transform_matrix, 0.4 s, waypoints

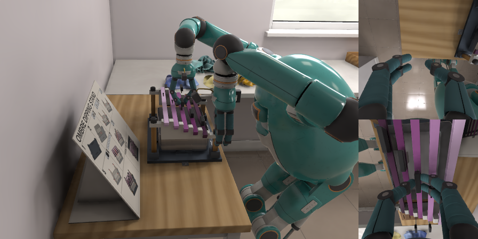R 457 -25 173, 1 0 -100, 100 1 1, 6, tips 0 -13 145, 12 11 147, -12 11 147. L 388 367 229, 0 0 -100, 1 -100 0, 27, tips 0 23 146, 12 -22 147, -12 -21 146. Base. Camera 562 1111 648, -8 -89 -44, -100 7 3
right matrix: -0.010 1.000 0.014 0.457 1.000 0.010 0.004 -0.025 0.004 0.014 -1.000 0.173; gripper: 0.006; thumb: 0.000 -0.013 0.145; index: 0.012 0.011 0.147; middle: -0.012 0.011 0.147
left matrix: 1.000 0.009 0.000 0.388 0.009 -1.000 -0.001 0.367 0.000 0.001 -1.000 0.229; gripper: 0.027; thumb: 0.000 0.023 0.146; index: 0.012 -0.022 0.147; middle: -0.012 -0.021 0.146
base: 0.000 0.000 0.000

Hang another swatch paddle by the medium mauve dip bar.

right matrix: -0.011 1.000 0.013 0.457 1.000 0.011 0.003 -0.025 0.003 0.013 -1.000 0.157; gripper: 0.000; thumb: 0.000 -0.011 0.144; index: 0.012 0.010 0.146; middle: -0.012 0.010 0.146
left matrix: 1.000 0.009 -0.001 0.388 0.009 -1.000 -0.001 0.367 -0.001 0.001 -1.000 0.229; index: 0.012 -0.022 0.146
